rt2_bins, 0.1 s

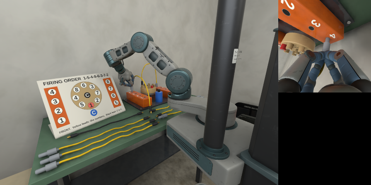R 674 190 146, 44 -51 -74, 90 28 35, 0, tips 0 -6 158, 9 0 159, 0 11 158, -12 0 159. Base. Camera -284 476 355, 90 -33 -27, -36 -93 -5

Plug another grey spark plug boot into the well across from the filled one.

0 128 128 125 128 128 128 255 128 128 128 128 128 128 128 128 128 128 128 128 128 128 128
